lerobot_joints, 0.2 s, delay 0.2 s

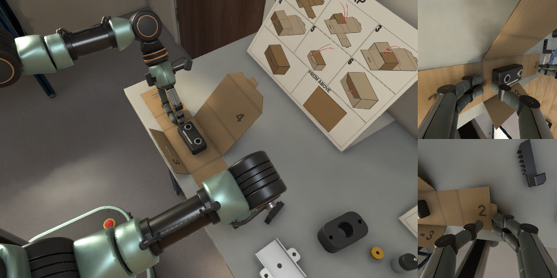R joints 13 2 84 16 -99 89, 479 -199 835, -4 23 -97, 4 -97 -23, 14, tips 0 -16 146, 12 17 148, -12 14 147. L joints 12 -3 76 35 -87 89, 484 72 825, 1 -61 -79, 0 -79 61, 13, tips 0 15 145, 12 -15 147, -12 -14 147. Torso joints 809. Base. Camera 340 -396 1500, 23 47 -85, 89 -46 -1
{"right_j1.pos": 13.1, "right_j2.pos": 2.4, "right_j3.pos": 84.0, "right_j4.pos": 15.9, "right_j5.pos": -99.2, "right_j6.pos": 89.2, "right_grip.pos": 11, "right_thumb_x.pos": 0.0, "right_thumb_y.pos": -15.5, "right_thumb_z.pos": 145.6, "right_index_x.pos": 11.5, "right_index_y.pos": 17.4, "right_index_z.pos": 148.3, "right_middle_x.pos": -11.5, "right_middle_y.pos": 14.5, "right_middle_z.pos": 146.5, "left_j1.pos": 12.3, "left_j2.pos": -3.0, "left_j3.pos": 75.5, "left_j4.pos": 34.8, "left_j5.pos": -87.3, "left_j6.pos": 89.3, "left_grip.pos": 10, "left_thumb_x.pos": 0.0, "left_thumb_y.pos": 15.3, "left_thumb_z.pos": 145.5, "left_index_x.pos": 11.5, "left_index_y.pos": -14.6, "left_index_z.pos": 146.9, "left_middle_x.pos": -11.5, "left_middle_y.pos": -14.3, "left_middle_z.pos": 146.9, "t1.pos": 809.0, "forward.pos": 0.0, "left.pos": 0.0, "turn_left.pos": 0.0}

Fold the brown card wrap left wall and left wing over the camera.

{"right_j1.pos": 13.1, "right_j2.pos": -1.1, "right_j3.pos": 82.4, "right_j4.pos": 5.2, "right_j5.pos": -97.7, "right_j6.pos": 88.7, "right_grip.pos": 10, "right_thumb_x.pos": 0.0, "right_thumb_y.pos": -14.9, "right_thumb_z.pos": 145.3, "right_index_x.pos": 11.5, "right_index_y.pos": 14.6, "right_index_z.pos": 146.4, "right_middle_x.pos": -11.5, "right_middle_y.pos": 14.2, "right_middle_z.pos": 146.3, "left_j1.pos": 12.4, "left_j2.pos": -2.9, "left_j3.pos": 74.0, "left_j4.pos": 34.8, "left_j5.pos": -86.5, "left_j6.pos": 88.6, "left_grip.pos": 21, "left_thumb_x.pos": 0.0, "left_thumb_y.pos": 15.2, "left_thumb_z.pos": 145.5, "left_index_x.pos": 11.5, "left_index_y.pos": -26.8, "left_index_z.pos": 150.0, "left_middle_x.pos": -11.5, "left_middle_y.pos": -27.4, "left_middle_z.pos": 150.1, "t1.pos": 808.5, "forward.pos": 0.1, "left.pos": -0.2, "turn_left.pos": 0.0}
